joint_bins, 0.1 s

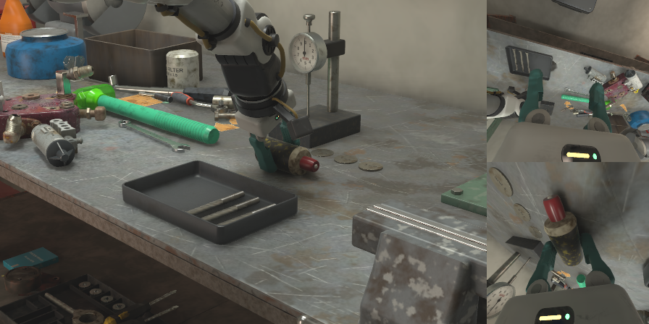R joints 6 92 40 37 -51 32 -70, 695 -84 29, 46 14 -88, -89 -1 -46, 36. L joints -22 14 3 112 -1 54 25, 402 23 278, 0 0 -100, 0 100 0, 72. Torso joints 742. Camera -29 -799 373, 64 69 -33, 73 -68 -2

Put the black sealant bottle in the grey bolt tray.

132 119 127 141 124 127 135 95 128 128 128 128 128 128 128 255 128
